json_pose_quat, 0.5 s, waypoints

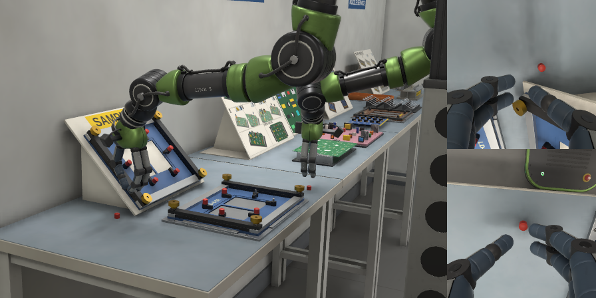R 271 -250 50, 0 0 -100, -17 98 0, 18, tips 0 -18 146, 12 17 147, -12 17 146. L 548 213 82, 0 0 -100, 97 -22 0, 15, tips 0 17 145, 12 -16 147, -12 -16 147. Base. Camera -228 1308 468, 43 -88 -22, -89 -45 3
{"right": {"position": [0.271, -0.250, 0.050], "rotation": [0.001, 0.087, -0.996, 0.000], "gripper": 0.018, "thumb": [0.000, -0.018, 0.146], "index": [0.012, 0.017, 0.147], "middle": [-0.012, 0.017, 0.146]}, "left": {"position": [0.548, 0.213, 0.082], "rotation": [0.001, 0.782, 0.623, 0.001], "gripper": 0.015, "thumb": [0.000, 0.017, 0.145], "index": [0.012, -0.016, 0.147], "middle": [-0.012, -0.016, 0.147]}, "base": [0.000, 0.000, 0.000]}

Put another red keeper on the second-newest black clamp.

{"right": {"position": [0.271, -0.250, 0.011], "gripper": 0.017, "index": [0.012, 0.016, 0.147], "middle": [-0.012, 0.016, 0.146]}, "left": {"middle": [-0.012, -0.015, 0.146]}}
